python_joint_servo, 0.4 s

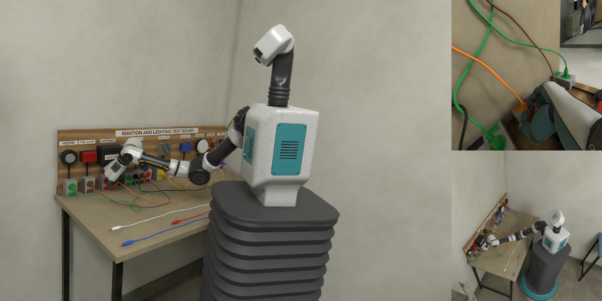R joints 25 31 80 15 -74 -63, 518 -542 48, 6 -74 -67, 70 51 -50, 2, tips 20 34 107, 19 57 108, 7 45 63, -10 43 56, -22 41 51. Torso joints 339. Base. Camera 386 826 555, -26 -94 -22, -96 24 12
arm.servo_j([0.429, 0.548, 1.402, 0.265, -1.292, -1.105])
arm.gripper.move(0.002)
arm.move_thumb(0.020, 0.034, 0.107)
arm.move_index(0.019, 0.057, 0.108)
arm.move_middle(0.007, 0.045, 0.063)
arm.move_ring(-0.010, 0.043, 0.056)
arm.move_little(-0.022, 0.041, 0.051)
torso.move(0.339)
base.move(0.000, 0.000, 0.000)

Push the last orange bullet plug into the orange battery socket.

arm.servo_j([0.457, 0.589, 1.359, 0.386, -1.289, -1.217])
arm.gripper.move(0.000)
arm.move_thumb(0.021, 0.059, 0.090)
arm.move_index(0.023, 0.035, 0.092)
arm.move_ring(-0.010, 0.042, 0.056)
arm.move_little(-0.021, 0.042, 0.051)
